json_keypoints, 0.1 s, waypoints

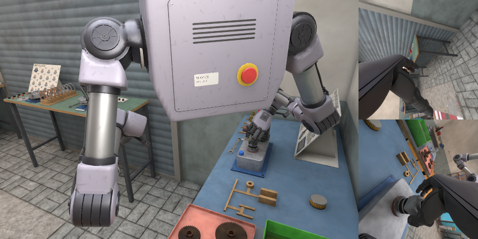R 361 -344 140, 28 35 -89, -79 61 0, 63, tips 15 9 124, 24 87 125, 5 86 126, -11 40 65, -27 38 58. L 344 282 231, 24 63 -74, -96 26 -8, 96, tips 15 12 123, 26 -105 124, 5 -106 125, -16 -106 122, -40 -102 103. Base. Camera -521 177 707, 89 -17 -42, -21 -98 -6
{"right": {"points": [327.9, -386.0, 247.8, 393.8, -369.1, 140.6, 328.2, -318.5, 140.3], "thumb": [14.8, 8.6, 124.4], "index": [24.2, 87.1, 125.5], "middle": [5.0, 85.8, 125.6], "ring": [-11.4, 40.3, 64.5], "little": [-27.1, 37.9, 58.1]}, "left": {"points": [315.8, 205.9, 319.0, 288.6, 297.1, 225.6, 400.1, 266.6, 235.4], "thumb": [15.0, 12.0, 123.1], "index": [25.9, -105.4, 124.4], "middle": [5.0, -106.2, 125.3], "ring": [-16.1, -106.3, 121.7], "little": [-39.7, -102.0, 103.2]}, "base": [0.0, 0.0, 0.000]}

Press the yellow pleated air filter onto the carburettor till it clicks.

{"right": {"points": [327.9, -386.7, 282.6, 397.4, -372.1, 175.5, 324.6, -315.9, 175.4], "thumb": [14.7, 3.6, 124.4], "index": [24.4, 90.3, 125.5], "middle": [5.0, 90.4, 125.6], "ring": [-11.4, 40.5, 65.6], "little": [-27.4, 37.9, 58.6]}, "left": {"points": [316.2, 205.8, 318.9, 288.4, 296.2, 225.0, 400.1, 266.6, 235.1]}, "base": [-0.1, 0.2, 0.000]}
